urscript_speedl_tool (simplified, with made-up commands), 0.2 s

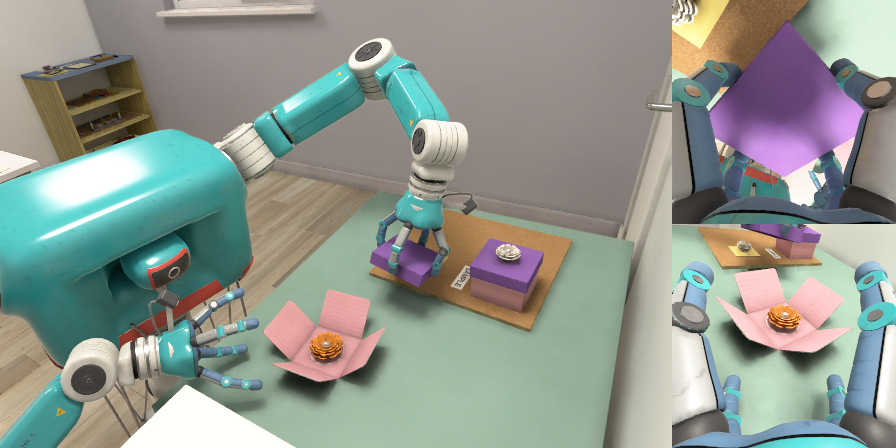R -190 506 503, 91 19 37, 21 55 -81, 126, tips 0 -72 123, 73 0 123, 0 72 123, -73 0 123. L 81 489 657, -25 97 -6, 79 17 -59, 93, tips 0 54 124, 51 0 123, 0 -52 123, -52 0 123. Base. Camera 589, -5 53 85, 100 10 0

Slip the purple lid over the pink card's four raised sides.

right: speedl(in_tool([-0.004, 0.004, 0.010, 0.01, 0.21, 0.40]), a=5)
right: rq_move(0)
right: set_thumb([0.000, 0.000, 0.000])
right: set_index([0.000, 0.000, 0.000])
right: set_middle([0.000, 0.000, 0.000])
right: set_ring([0.000, 0.000, 0.000])
left: speedl(in_tool([-0.216, 0.008, 0.045, 0.14, -0.21, -0.33]), a=5)
left: rq_move(96)
left: set_thumb([0.000, 0.000, 0.000])
left: set_index([0.002, -0.005, -0.003])
left: set_middle([0.000, 0.000, 0.000])
left: set_ring([-0.002, -0.005, 0.001])
set_base([0.000, 0.000, 0.00])
